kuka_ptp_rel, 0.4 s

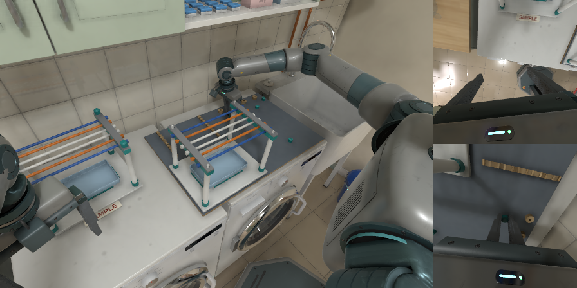R joints 87 44 -98 84 -100 91 -33, 660 -389 52, -7 -24 -97, 96 -27 0, 19. L joints 115 67 -102 107 -77 98 -140, 533 434 265, 0 0 -100, 0 -100 0, 128. Torso joints 728. Base. Camera 232 421 736, 37 -61 -70, -81 -58 7

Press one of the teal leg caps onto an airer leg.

R: PTP_REL {A1 4.34, A2 -2.41, A3 2.78, A4 7.06, A5 1.81, A6 2.05, A7 -8.17}
R: GRIP(0.0)
L: PTP_REL {A1 -0.02, A2 -0.05, A3 -0.01, A4 -0.06, A5 0.00, A6 -0.01, A7 -0.02}
